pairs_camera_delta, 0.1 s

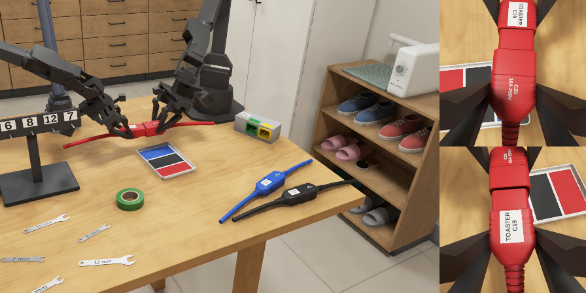R -237 -35 1115, 47 62 63, 43 45 -78, 35. L -163 -53 1146, -47 86 19, -45 -42 79, 37. Camera 619, 8 -86 -50

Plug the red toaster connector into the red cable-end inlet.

R: position x=+0 y=+0 z=-1 rotation rx=-0.1 ry=-0.1 rz=+0.2 grip=-10 | L: position x=-1 y=-1 z=-2 rotation rx=-0.1 ry=-0.1 rz=+0.0 grip=-5
